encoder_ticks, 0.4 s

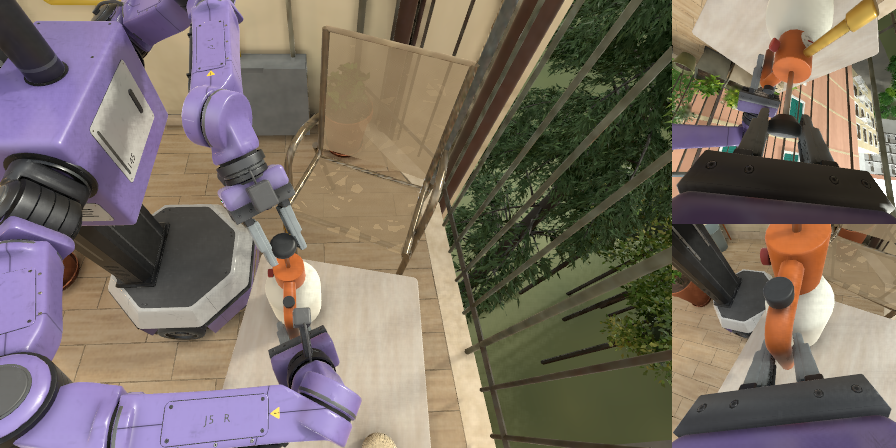R joints 119 70 48 77 105 117 -151, 460 -387 731, -27 65 -71, 92 38 0, 26. L joints 120 -14 83 71 -66 -56 48, 459 -302 881, 37 -59 -71, 84 53 -1, 40. Torso joints 480. Camera 517 -534 1356, 4 50 -86, 100 -4 3
3404,2840,2598,2929,3245,3384,326,26,3412,1894,2997,2854,1299,1413,2599,40,480

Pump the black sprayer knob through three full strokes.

3404,2841,2598,2930,3245,3382,326,0,3435,1888,3045,2804,1349,1349,2574,1,480
